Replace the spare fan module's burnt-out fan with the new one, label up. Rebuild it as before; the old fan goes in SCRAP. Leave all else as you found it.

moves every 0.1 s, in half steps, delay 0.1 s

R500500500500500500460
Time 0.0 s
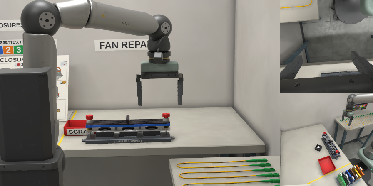C512 R512581596500600500400500501110e434513552

R500500504500508500460
R501502513500522500460
R505508526500546500472
R508512540500572500500
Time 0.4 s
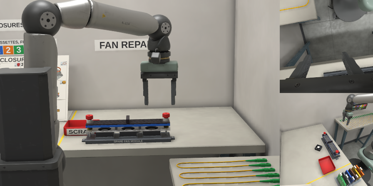C512 R513582599500600500402500519043e436513553

R509514549500590500500
R508512551500598500500
R507514554500600500500
R508514556500600500500
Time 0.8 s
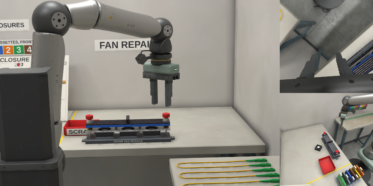C512 R515585610500600500439500579042e442514559

R510514555502600499500
R509514553502602499500
R509514553500602500500
R509514553500602500500
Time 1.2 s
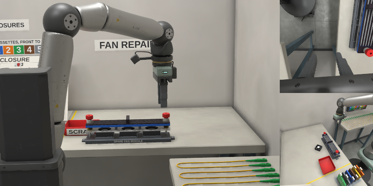C512 R517588623500600500511500599042e447516566

R509514553500600500500
R507514554500600500500
R510514555500600500500
R510514555502602499500
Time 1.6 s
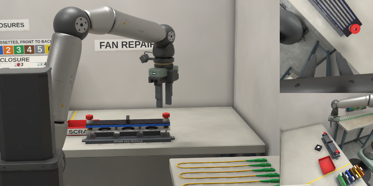C512 R518590633499600499571501571042e451518573

R509514553501602497500
R507514554499602498500
R508514556500600500500e518520543
R510514555502600499500
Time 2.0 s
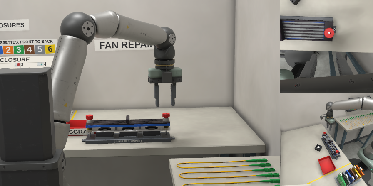C512 R520594645500600499600500501042e454522583

R509512542502582499500
R505508529500554500500
R503504516500536500500
R502504514500530500500
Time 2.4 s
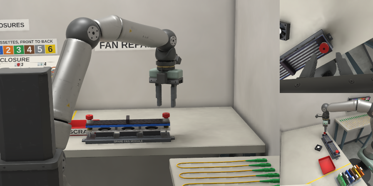C512 R522596653500600500587500450042e457526591

R501504517500530500500
R503506516500530500500e480516538
R505506515500530500500e458526566
R502504519500532500500e447538582
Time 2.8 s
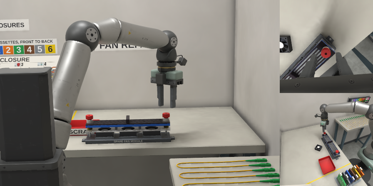C512 R522597657499600500571500429042e453530600

R501502513499524498500e460534561
R501498506e481516526
R504498498502502499500e496504506
hold
